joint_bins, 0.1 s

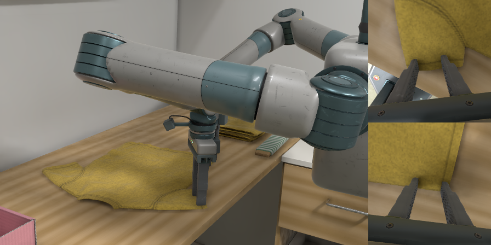R joints 105 45 -124 118 88 -64 64, 522 -248 814, 0 0 -100, 11 -99 0, 45. L joints 99 15 -114 124 -95 68 -32, 426 14 816, 0 0 -100, 63 -78 0, 45. Torso joints 639. Base. Camera -93 1068 1372, 46 -84 -29, -87 -49 4

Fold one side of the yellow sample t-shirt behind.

128 128 128 128 128 128 128 90 128 128 128 128 128 128 128 90 128 128 128 128
